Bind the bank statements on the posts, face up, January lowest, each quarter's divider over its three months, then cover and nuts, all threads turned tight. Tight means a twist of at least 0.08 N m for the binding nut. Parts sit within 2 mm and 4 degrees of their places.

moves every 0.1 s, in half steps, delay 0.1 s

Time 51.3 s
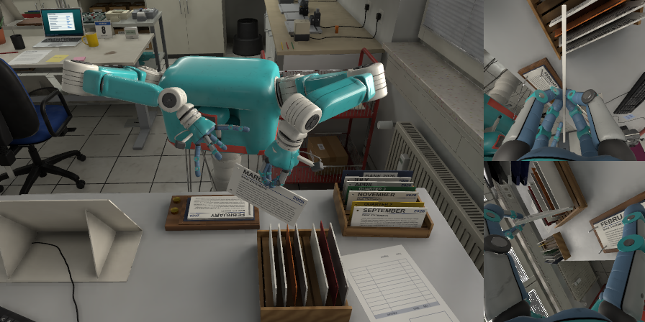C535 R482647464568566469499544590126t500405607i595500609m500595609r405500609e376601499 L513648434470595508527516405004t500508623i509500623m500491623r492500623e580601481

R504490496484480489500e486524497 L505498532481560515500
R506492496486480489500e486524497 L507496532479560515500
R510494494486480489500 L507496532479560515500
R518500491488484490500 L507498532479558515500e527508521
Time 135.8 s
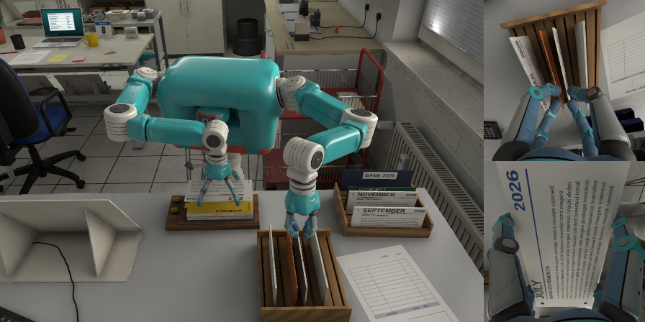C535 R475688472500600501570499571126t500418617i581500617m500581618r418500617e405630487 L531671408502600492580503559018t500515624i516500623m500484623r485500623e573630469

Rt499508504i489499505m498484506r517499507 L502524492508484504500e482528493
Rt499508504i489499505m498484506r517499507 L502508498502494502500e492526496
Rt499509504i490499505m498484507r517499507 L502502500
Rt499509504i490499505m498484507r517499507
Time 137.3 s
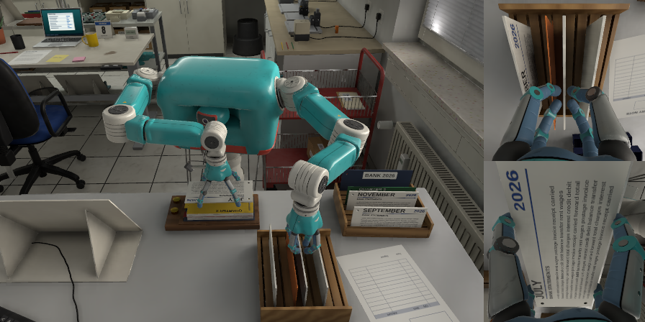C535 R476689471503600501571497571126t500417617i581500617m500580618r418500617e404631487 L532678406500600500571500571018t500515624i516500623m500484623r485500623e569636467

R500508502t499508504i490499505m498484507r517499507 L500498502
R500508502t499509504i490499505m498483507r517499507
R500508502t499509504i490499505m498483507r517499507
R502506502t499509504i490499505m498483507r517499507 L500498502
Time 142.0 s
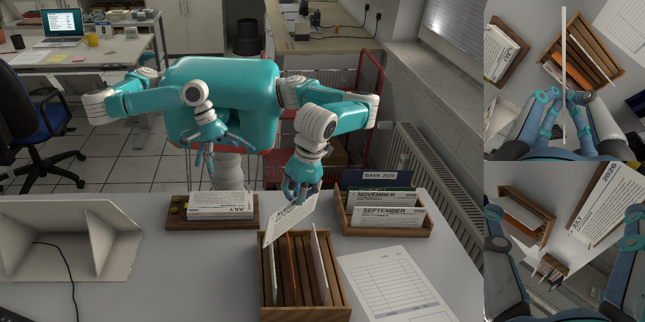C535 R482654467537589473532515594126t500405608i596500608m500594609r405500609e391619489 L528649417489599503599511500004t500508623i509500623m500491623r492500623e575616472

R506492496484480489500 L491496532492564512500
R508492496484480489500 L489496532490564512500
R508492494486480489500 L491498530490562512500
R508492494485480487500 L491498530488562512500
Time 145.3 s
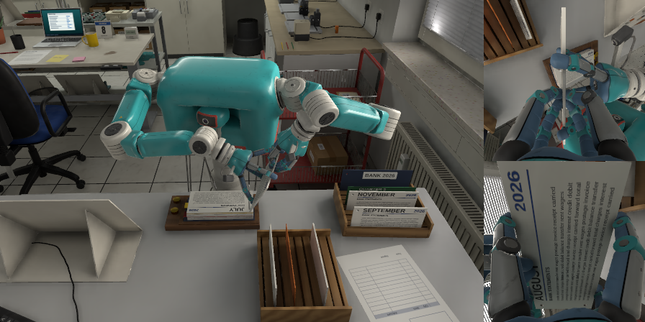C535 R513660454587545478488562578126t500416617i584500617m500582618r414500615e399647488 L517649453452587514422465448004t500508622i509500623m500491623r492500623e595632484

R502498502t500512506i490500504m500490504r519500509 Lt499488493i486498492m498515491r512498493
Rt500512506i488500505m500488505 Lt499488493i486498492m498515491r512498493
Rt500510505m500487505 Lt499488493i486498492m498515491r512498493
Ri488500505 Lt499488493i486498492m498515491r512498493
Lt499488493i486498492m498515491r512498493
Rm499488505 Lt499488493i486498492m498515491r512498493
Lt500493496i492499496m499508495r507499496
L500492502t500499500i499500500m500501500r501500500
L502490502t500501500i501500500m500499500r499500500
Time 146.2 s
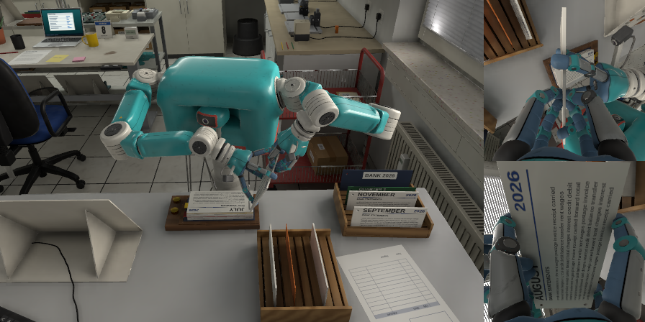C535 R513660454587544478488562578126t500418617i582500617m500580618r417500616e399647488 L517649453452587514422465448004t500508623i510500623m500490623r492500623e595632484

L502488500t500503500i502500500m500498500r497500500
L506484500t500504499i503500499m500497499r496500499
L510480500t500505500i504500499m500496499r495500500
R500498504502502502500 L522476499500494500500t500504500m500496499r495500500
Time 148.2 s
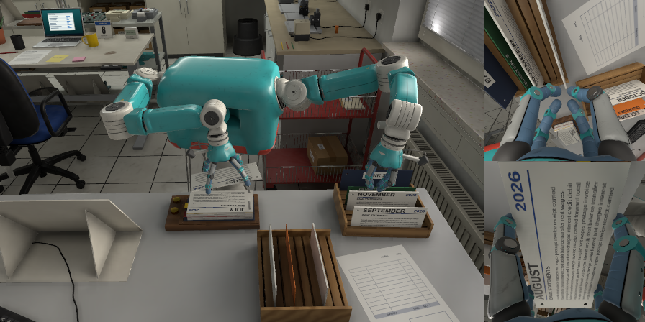C535 R480675470510599490560502580126t500418617i582500617m500581618r417500616e404630487 L590666448487599494549501413018t500516623i515500623m500485623r484500623e613612522

R484552509512514510500t499508504i489499505m499488505r515499507 L546544500507474486500
R492534504504506504500i489499505m499488505r513499505 L524522501504486490500
R498516502500502502500 L510508502
R500506502
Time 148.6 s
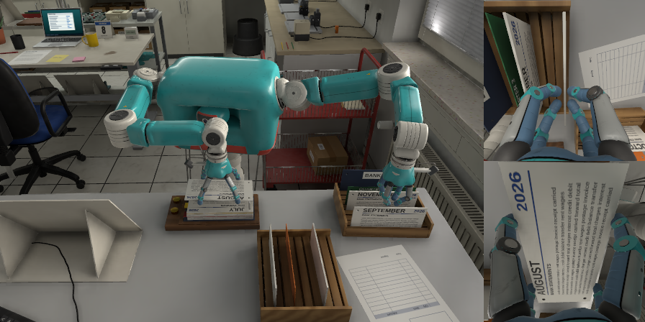C535 R475687472501600500570499571126t500419618i582500617m500580618r420500618e404636487 L601677448500600500567500426018t500516623i515500623m500485623r484500623e613616519

Ri488499505m499487505r512499505
hold
R500500500500500502500
hold
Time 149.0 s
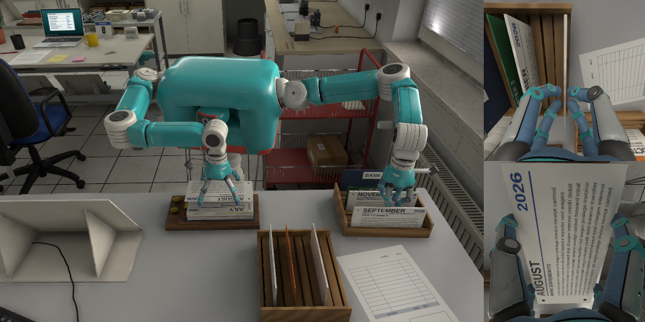C535 R475688472501600500570499571126t500419618i581500617m500580618r419500618e404636487 L601678448500600500567500426018t500516623i515500623m500485623r484500623e613616519

hold
hold
R500498500500500500500i488499505m500486506r511499505
R500498498502500498500
R502498498502500496500
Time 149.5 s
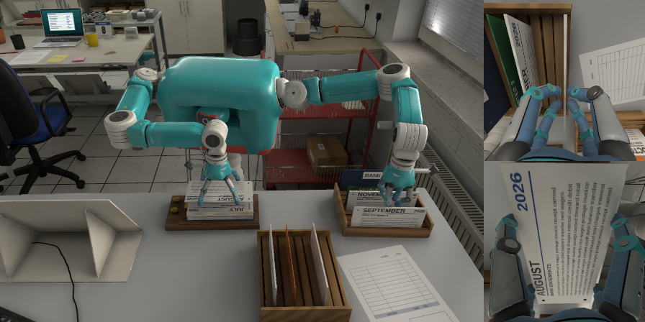C535 R475688472502600501570498571126t500419618i581500617m500580618r419500618e404637487 L601678448500600500567500426018t500516623i515500623m500485623r484500623e613616519

R502496498
R500496500
R500498502
R500502502
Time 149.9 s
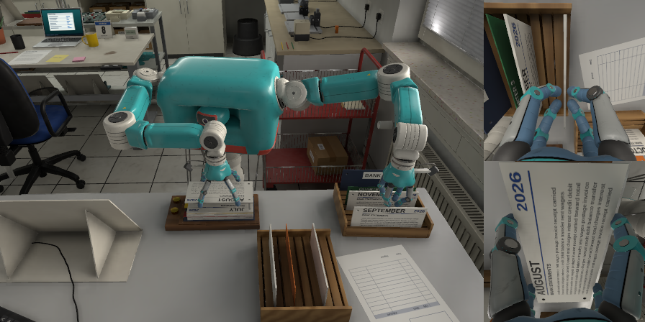C535 R476688471504600502570496571126t500419618i581500617m500580618r419500618e404637487 L601678448500600500567500426018t500516623i515500623m500485623r484500623e613616519

R500506502
R500508500 L502502502
R500508500 L502506500
R500506502 L502508500
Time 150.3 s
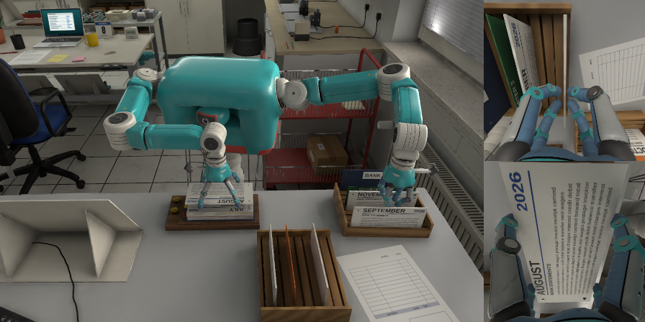C535 R476690471504600502570496571126t500419618i581500617m500580618r419500618e404638487 L601678448500600500567500426018t500516623i515500623m500485623r484500623e613616519

R500506502i488499505r510499504 L502508500
R500506502 L502508500
R500506502 L502508502
R500504502 L500510502
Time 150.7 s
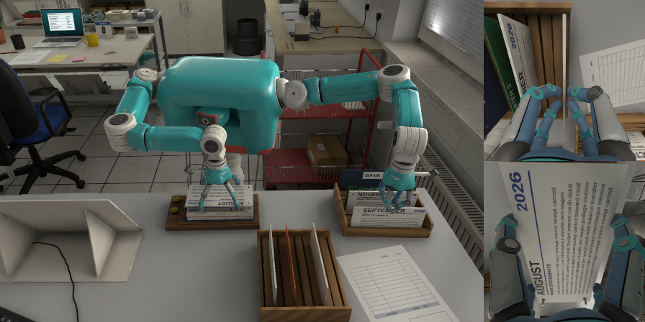C535 R476692471504600502570496571126t500419618i581500617m500580618r419500618e403639487 L602680447500600500567500426018t500516623i515500623m500485623r484500623e614617518

R500504502 L500508502
R500504500 L500508502
R500506500 L500510502
R500506502 L500510500
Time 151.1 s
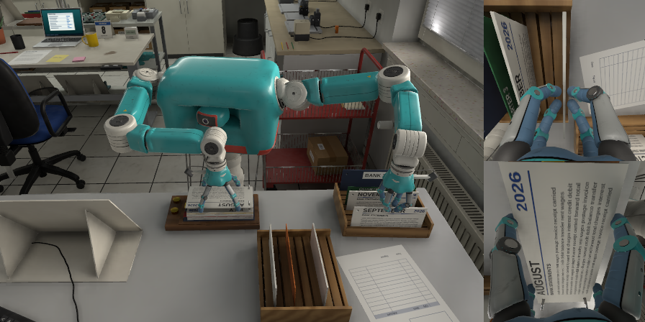C535 R476694471504600502570496571126t500419618i581500617m500580618r419500618e403640487 L602683447500600500567500426018t500516623i515500623m500485623r484500623e614618518

R500506502 L500508500
R500508502 L500504502
R500508502 L500502502
R500508502m501487505r509499504
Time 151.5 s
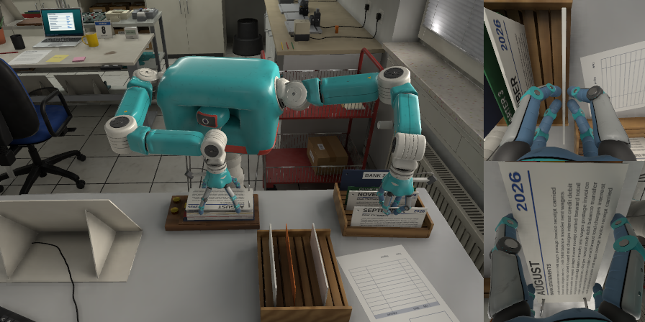C535 R476696471504600502570496571126t500419618i581500617m500580618r419500618e403641487 L602685447500600500567500426018t500516623i515500623m500485623r484500623e614619518

R500506500m501487505r509499504
Ri487499505m501486505r509499504
Ri487499506m501486506r509499504
Ri487499506m501486506r509499504
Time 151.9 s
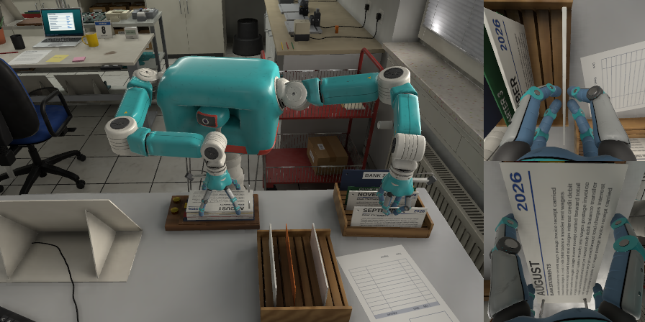C535 R476697471504600502570496571126t500419618i581500617m500580618r419500617e403642487 L602686447500600500567500426018t500516623i515500623m500485623r484500623e614619518

Ri487499506m501486506r509499504
Rt500504502i492500504m501492504r505500503 Lt500496500i496500500m500505500r505500500
R500496502t500501500i499500500m500499500r501500500
R500492502t500499499i501500499m500501499r499500499 Lt500496500i496500500m500505500r505500500
Rt500498498i502500498m500502498r498500498 Lt500496500i496500500m500505500r505500500
R500488502t500497498i503500498m500503498r496500498 Lt500496500i496500500m500505500r505500500
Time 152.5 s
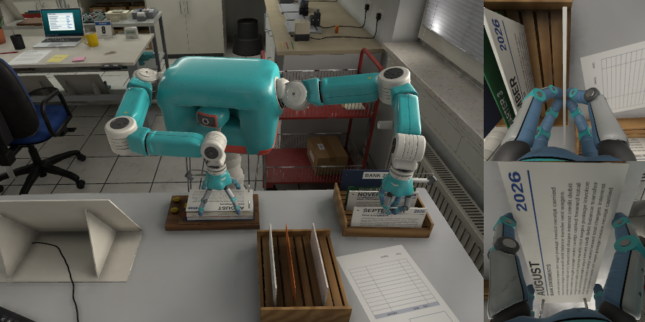C535 R476697471504600502570496571126t500418617i583500616m500582617r417500616e403642487 L602686447500600500567500426010t500512623i512500623m500489623r488500623e614619518

R500480502t500492495i507500496m500507496r493500496 Lt500501500i495500500m500500499r501500500
R500464500t500488491i512500493m500512493r489500493 L500496502t500497498i495500497m500506496r506500496
R502444500500498500500t500491493i509500494 L500492502t500493496i490500494m500512493r511500493
R504426502498496498500m500507495 L500478502t500489494i487500491m500516491r516500490
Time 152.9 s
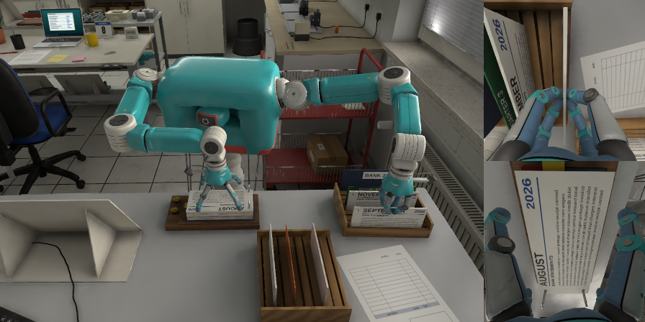C535 R476691471504600502570496571126t500408610i592500611m500591612r409500611e403640487 L602685447500600500567500426007t500511623i510500623m500490623r490500623e614619518

R508412500492492494500 L500454502
R514402495488486490500 L500430502t500491495r514500492
R522404493483478487500 L500406504m500513492
R526416491479474485500 L498394504
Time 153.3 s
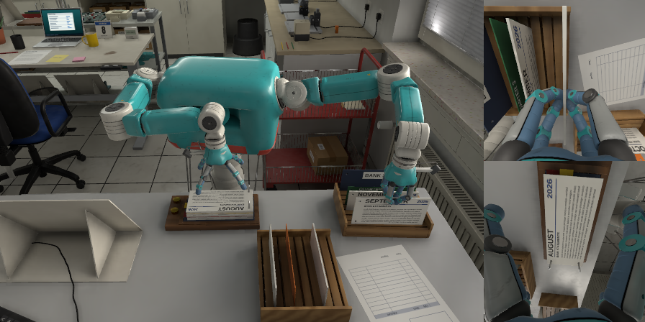C535 R478672470509599495564498577126t500405608i594500609m500595609r406500609e403629487 L602674447500600500567500426004t500509622i509500622m500492622r491500623e613616519

R528432491477472485500 L496394502500502502500
R528452491477472483500 L488406502500508502500
R528476489477472483500 L470430503502518504500
R525490487477472483500 L448454504502532508500e495504480
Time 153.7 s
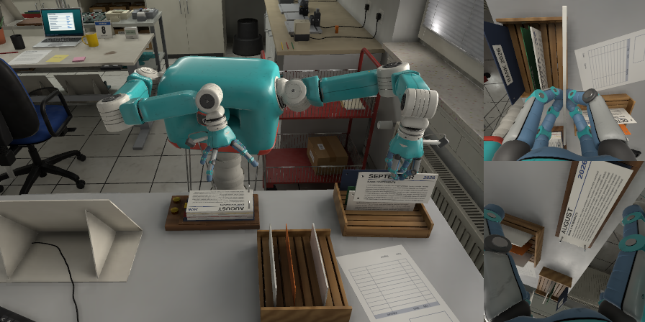C535 R485659467523595482546506589126t500405608i594500609m500595609r406500609e403623487 L600653448499600500564500423004t500509622i509500622m500492622r491500623e613614518

R527496487477472483500 L424478503501546514500
R528500489477472483500 L408492506501556518500
R528500489477472483500 L400498506499562518500
R527500487477472483500 L396498504495562520500
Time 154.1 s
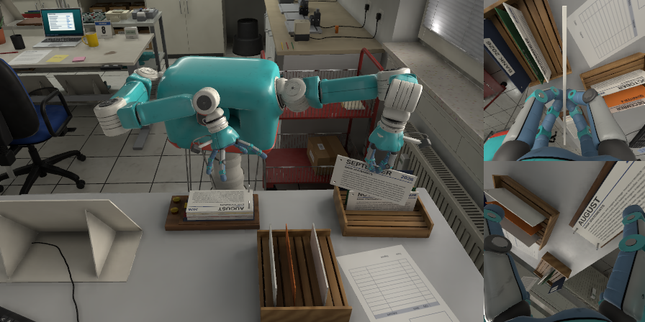C535 R491659464540587472527518595126t500405608i594500609m500595609r406500609e400626487 L582649449489599503532507405004t500509622i509500622m500492622r491500623e611616513

R528498489477472483500 L394498506493562522500
R526500489477472483500 L396496506493562522500
R525500487477470483500 L396498506489562522500
R527500487477470483500 L396498506487562523500
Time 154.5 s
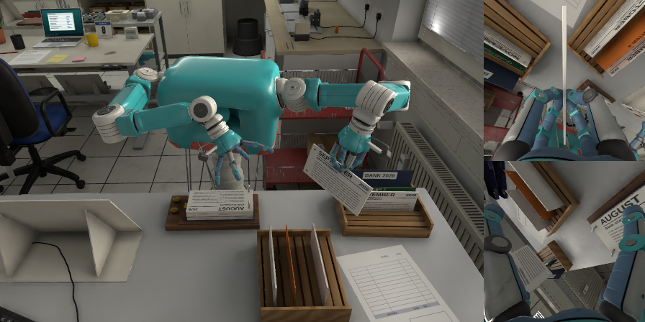C535 R497659461557576468510532594126t500405608i594500609m500595609r406500609e397632487 L559649450475597507483503401004t500509622i509500622m500492622r491500623e609622505

R528498489477472483500 L396498506485560523500
R528498489477472483500 L396498506483558523500
R527500487479472481500 L396498506481558525500
R527500487479474483500 L402498506481554525500m499513493
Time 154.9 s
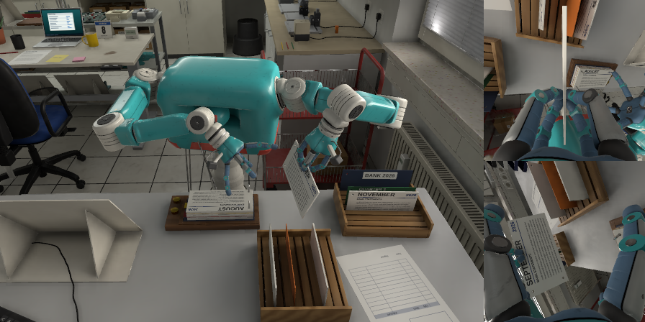C535 R504659457572562471494548588126t500405608i594500609m500595609r406500609e396639487 L535649452463592510442485420004t500509622i509500622m500492622r491500623e603629494

R524498489479476485500 L414496503481546521500
R520498493484480489500 L434496505485536517500
R512498496490486492500 L458498504490524510500
R508498498494492494500 L480498503494512506500
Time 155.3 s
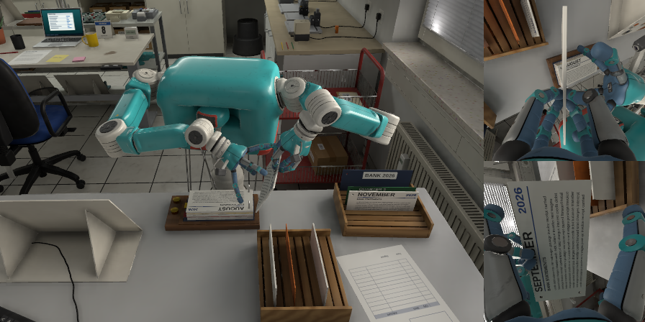C535 R508659455583551476486560579126t500405608i594500609m500595609r406500609e397645488 L518649453453587513423467445004t500509622i509500622m500491622r491500623e595636484

L492496502
hold
hold
hold
Le512478512
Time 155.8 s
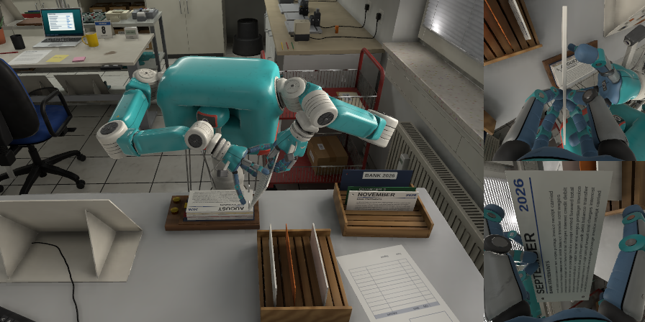C535 R509659455584549477485562577126t500405608i594500609m500595609r406500609e397646488 L516649453452587513422465448004t500509622i509500622m500491622r491500623e593637482

Le517454517
Le517448517
Le513454520
Li488501493m499513493r514501492e511458518
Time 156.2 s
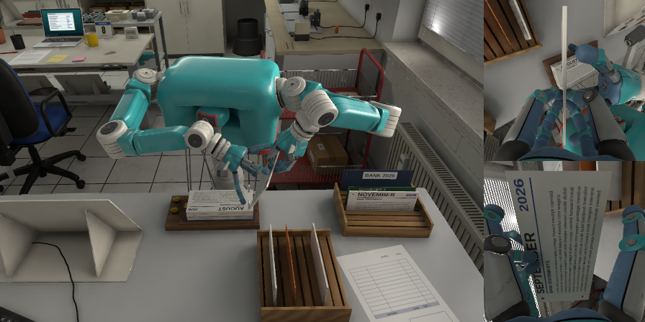C535 R509659455584549477485562577126t500405608i594500609m500595609r406500609e397646488 L516649453452587513422465448004t500509622i509500622m500491622r491500623e596629485

Le507458516
Li488501493m499513493r514501492e505458516
Li488501493m499513493r514501492e503458516
Li488501493m499513493r514501492e501460514
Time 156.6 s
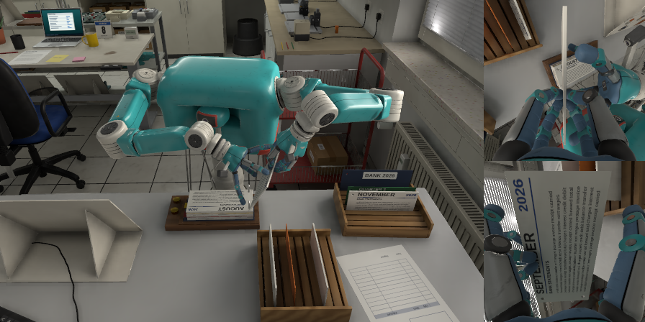C535 R509659455584549477485562577126t500405608i594500609m500595609r406500609e397646488 L516649453452587513422465448004t500509622i509500622m500491622r491500623e597620489

L500496502i488501493m499513493r514501492e498462512
Li488501493m499513493r514501492e498466512
Li488501493m499513493r514501492e498474510
Li488501493m499513493r514501492
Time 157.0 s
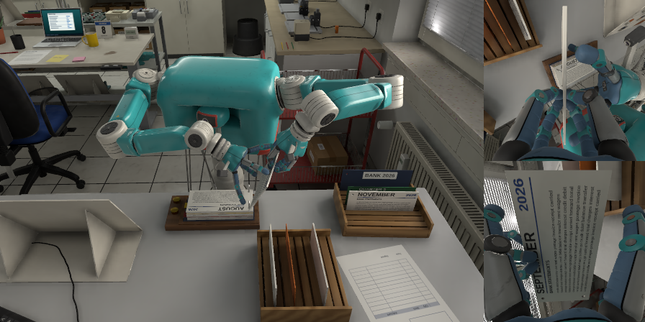C535 R509659455584549477485562577126t500405608i594500609m500595609r406500609e397646488 L516649453452587513422465448004t500509622i509500622m500491623r491500623e597611491

Li488501493m499513493r514501492
Li488501493m499512493r514501492
Li488501493m498512493r514501492
Li488501493m498513493r514501492
R508500502500498498500t500507506i492500505m500492505r508500505 Li488501493m498512493r514501492
R524508499498496492500t500512509i488500508m500488508r512500508 Li488501493m498512493r514501492
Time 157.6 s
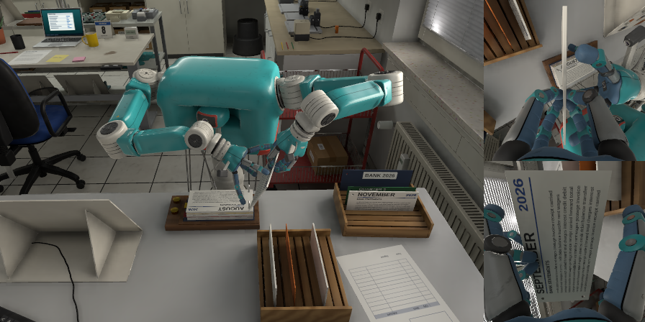C535 R509659455584549477485562577126t500405608i594500609m500595609r406500609e397646488 L516649453452587513422465448004t500509622i509500622m500491623r491500623e597610492

R528512497496498490500t500512509i488500508m500488508r512500508 Li488501493m498512493r514501492
Rt500513508i488500508m500489507r512500508 Li488501493m498512493r514501492
R502500500t500499499m500488508r499500499 Li488501493m498513493r514501492
Rt500502501i496500502m500496502r505500502 Li488501493m498513493r514501492
